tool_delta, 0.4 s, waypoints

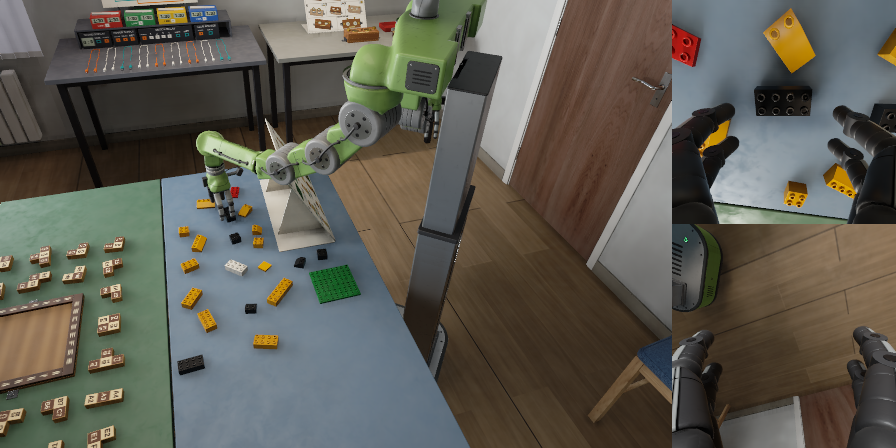R 409 954 1761, 0 100 0, 1 0 100, 126, tips 18 -74 147, 18 74 147, -18 74 147, -18 -74 147. L -373 1022 1284, 0 100 0, 47 0 -88, 92, tips 18 54 146, 18 -54 146, -18 -54 146, -18 54 146. Base. Camera 1074, 2 65 76, 100 -2 0

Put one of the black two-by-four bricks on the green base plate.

R500500500i500500500m500500500r500500500 L499500502500499497501t500500500i500500500m500500500r500500500 B500500500
